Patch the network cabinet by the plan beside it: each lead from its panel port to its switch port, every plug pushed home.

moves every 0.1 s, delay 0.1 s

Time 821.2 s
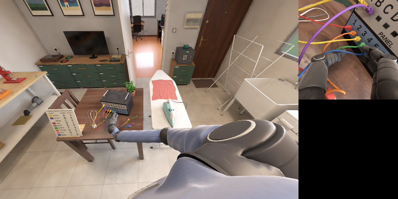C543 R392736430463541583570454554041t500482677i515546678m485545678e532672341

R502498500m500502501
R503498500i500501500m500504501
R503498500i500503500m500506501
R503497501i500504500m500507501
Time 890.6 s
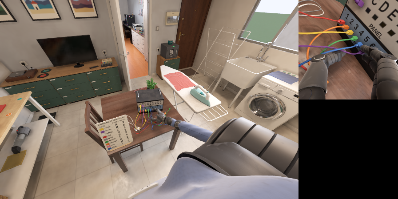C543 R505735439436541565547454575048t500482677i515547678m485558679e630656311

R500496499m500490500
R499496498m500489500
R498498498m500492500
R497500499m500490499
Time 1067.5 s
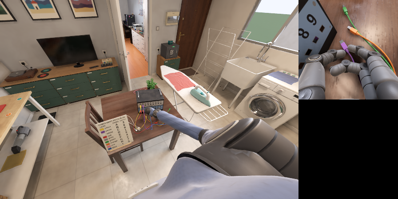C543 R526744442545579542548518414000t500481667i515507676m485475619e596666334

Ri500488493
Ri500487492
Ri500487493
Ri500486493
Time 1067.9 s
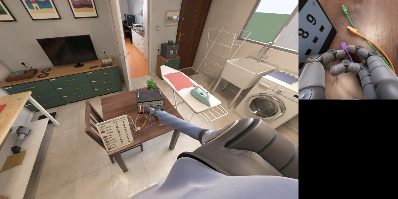C543 R526744442545579542548518414000t500480667i515505673m485475619e596666334

hold
Ri500487495
R502503498i500488496
R502502498i500489497
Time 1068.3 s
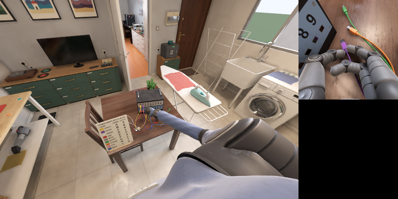C543 R526744441545579542548518414000t500480668i515504673m485475619e596666334

R501500499
R501499499i500491496
R501496499i500491495
R501493499i500493494
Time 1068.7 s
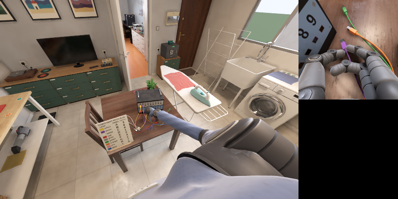C543 R526744441545579541548517414000t500480668i515503675m485475619e596667333

R500490499i500495495
R499490498i500496495
R499493498i500496496
R499496499i500495498
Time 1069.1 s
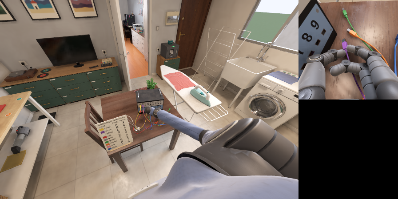C543 R526741441545579541548517414000t500481668i515505673m485475619e596667332

hold
hold
Ri500492496
Ri500485491
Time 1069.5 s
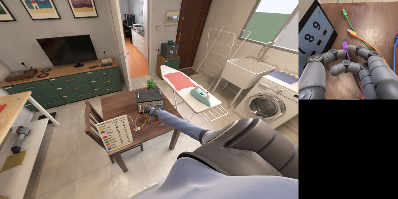C543 R526741441545579541548516414000t500482668i515506673m485475619e596667332

hold
Ri500486492
Ri500487493
hold
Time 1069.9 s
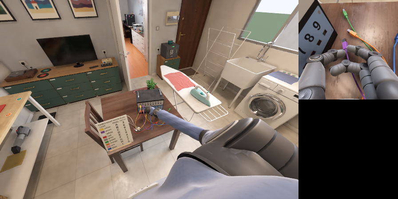C543 R526741441545579541548516414000t500481668i515505672m485475619e596667332

Ri500488493
hold
hold
R500498499
R500497499
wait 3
R498494496504496501500
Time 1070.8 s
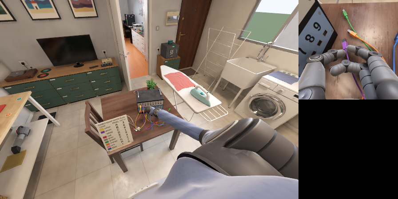C543 R526740441545579541548516414000t500481668i515505672m485475619e596667332

R496489493508493503500
R496487491510491504500
R496489491510491505500
R496491494508489504500
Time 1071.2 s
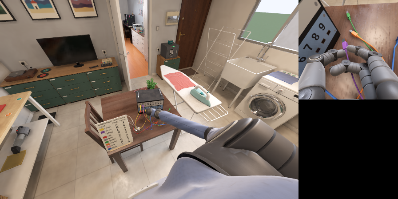C543 R525737438538576553556528422000t500481668i515505672m485475619e610656338

R495492495506488504500
R495493496505487504500e527469514
R496494496505487504500e525466516
R496494496506487504500e521465518
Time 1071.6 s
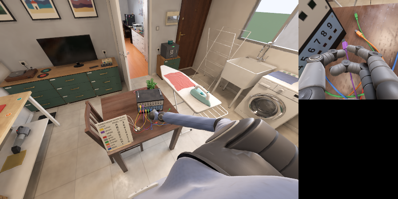C543 R523734437524572566566537435000t500481668i515505672m485475619e620641346

R496493496506487504500e518465517
R496494495505486504500
R497494496505486504500
R495496496503486504500
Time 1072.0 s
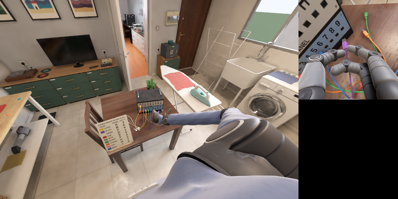C543 R521733436507567574575545452000t500481668i515505672m485475619e626627353

R494497499502486504500
R493498500501485504500
R493498500500485504500
R493499500500485504500
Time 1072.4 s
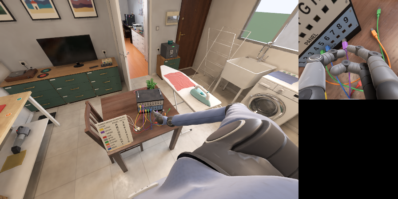C543 R517732436488565575580551469000t500481668i515505672m485475619e631621353

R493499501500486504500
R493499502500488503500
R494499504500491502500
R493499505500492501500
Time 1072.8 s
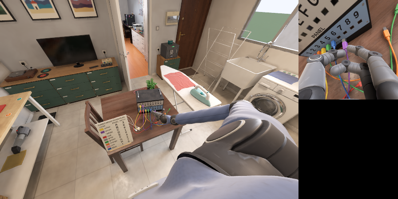C543 R514732437472564571582554484000t500481668i515505672m485475619e634617354

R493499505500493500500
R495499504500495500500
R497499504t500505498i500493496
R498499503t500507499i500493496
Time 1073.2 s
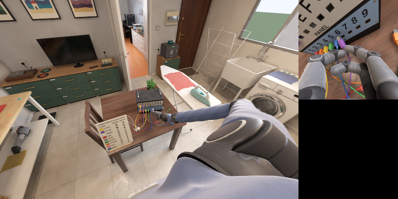C543 R512732439466564569583555490000t500484667i515499669m485475619e633616355

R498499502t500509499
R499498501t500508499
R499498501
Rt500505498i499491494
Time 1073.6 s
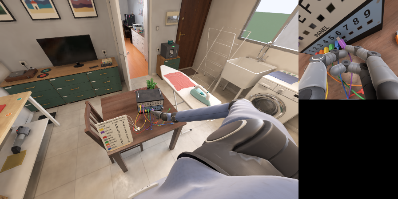C543 R511732440466564569583555491000t500487668i515500670m485475619e633617355

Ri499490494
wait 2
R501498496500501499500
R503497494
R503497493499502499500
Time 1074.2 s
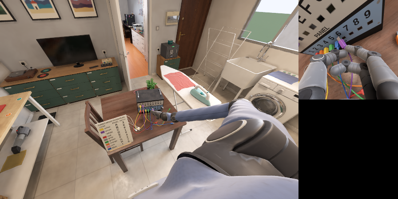C543 R511732440467564569583554490000t500487669i515500670m485475619e633616355

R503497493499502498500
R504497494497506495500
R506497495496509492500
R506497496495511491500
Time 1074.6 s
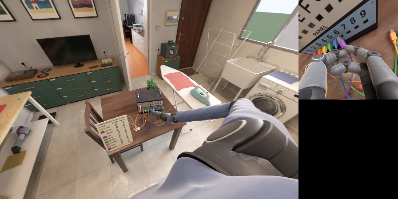C543 R513732438474568569585550483000t500487669i515500670m485475619e632616356

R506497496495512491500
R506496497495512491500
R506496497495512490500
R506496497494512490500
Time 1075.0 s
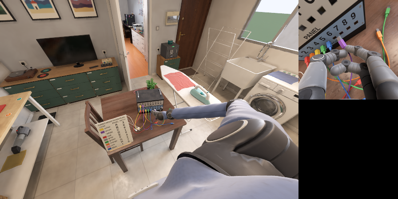C543 R517732436494575566586537466000t500487669i515500670m485475619e628620357

R507496497494512490500
R507496497495512490500
R506497497495512490500
R505498498494510491500
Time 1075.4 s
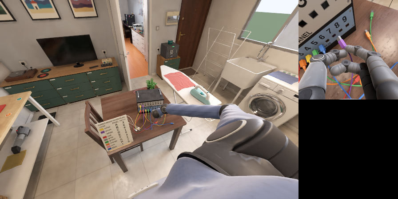C543 R520731435514579560584523450000t500487669i515500670m485475619e618635353

R505500499492508491500e454559478
R504501500492507492500e446556479
R501500500494506493500e444554476
R502501499495505494500
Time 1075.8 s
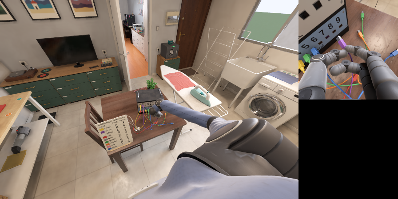C543 R522731435527582550580510441000t500487669i515500670m485475619e600657344

R500501499496504494500
R501501499496504494500
R503503497495506493500
R504504496494507492500e445529472
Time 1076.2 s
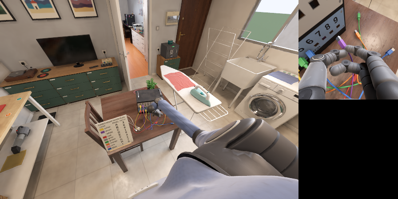C543 R524732436535584542577500436000t500487669i515500670m485475619e575677326

R503503497494506491500e457515487
R503502499493506490500e465507498
R503502500491507490500e470502505
R504502500491508489500e477497511
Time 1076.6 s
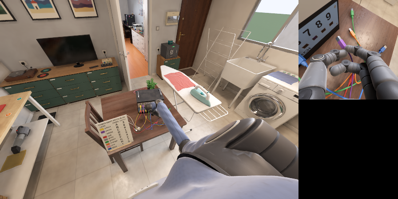C543 R526734436548583529570484430000t500487668i515500670m485475619e558682322

R504502499491508490500e491493516
R503502499493506492500e501493516
R502504499496502495500
R501505499498500497500
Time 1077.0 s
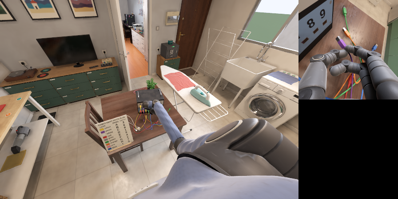C543 R528736435560579513560467427000t500487668i515500670m485475619e555681326

R501505500498500498500e502495510
R501505500497501499500e503494510
R501506500497501498500e502495510
R500505499498500498500e500496509
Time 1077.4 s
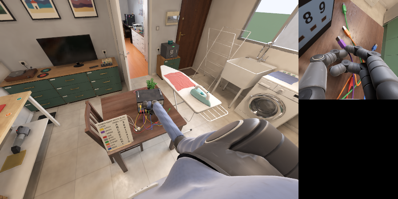C543 R529739436562578510558462428000t500487668i515500670m485475619e555679329

R500504499498500499500e499496507
R500502499e500496506
R500501499499500500500e500497506
Re500498505
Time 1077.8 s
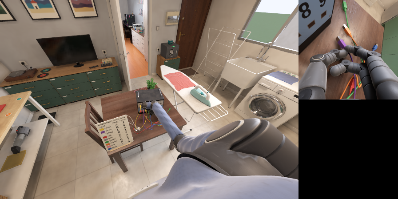C543 R529741436564577508557459429000t500487668i515500670m485475619e555679330

hold
R499498499500500500500
hold
hold
hold
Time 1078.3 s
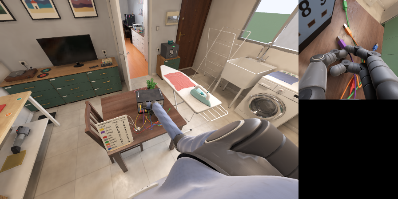C543 R529741436564577507557459429000t500487668i515500670m485475619e555679330

Rt500499500i500518507
Rt500500501
Rt500501500i500518507
Rt500501500i500514505
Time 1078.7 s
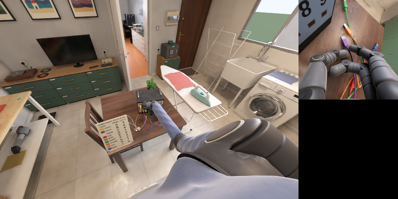C543 R529741436564577507557459429000t500487669i515516676m485475619e555679330

Rt500500499i500504502
Ri500499501
Ri500495499
hold
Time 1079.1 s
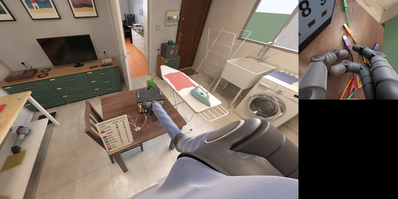C543 R529741436564577507557459429000t500487668i515519678m485475619e555679330

hold
R499495498i500499500e504498503
R498492498e506499502
R497491498e507499503
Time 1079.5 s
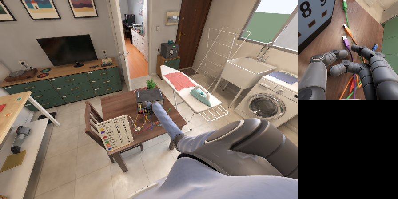C543 R529740436564577507557459429000t500487668i515517678m485475619e556679330

R498492498501501500500e507499502
R501493498504503503500e511500497
R504495496508505507500
R505496495511507510500
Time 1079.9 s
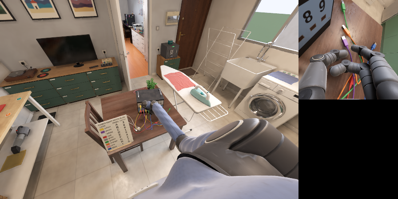C543 R529738435560579509556466425000t500487668i515517678m485475619e561679327

R504497495511507510500
R504497495511507509500
R504498495510507509500
R504497495510507510500
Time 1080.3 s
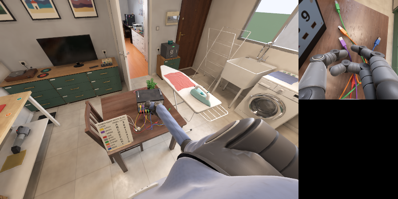C543 R530738434550585516551486415000t500487668i515517678m485475619e568682320

R505497495511507510500
R505497495511507509500
R504497495510507509500
R502498496506504506500
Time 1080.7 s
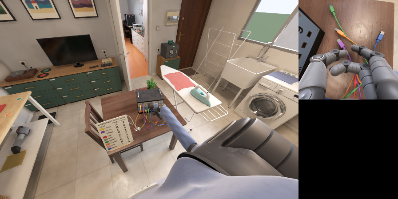C543 R531737432540589524542506410000t500487668i515517678m485475619e577682313

hold
hold
hold
hold
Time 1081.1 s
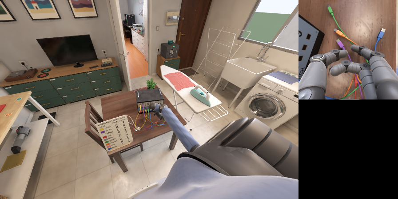C543 R532737432538589526541508409000t500487668i515517678m485475619e579682313

Rt500490501i500487496
Rt500487501
Rt500487501
hold
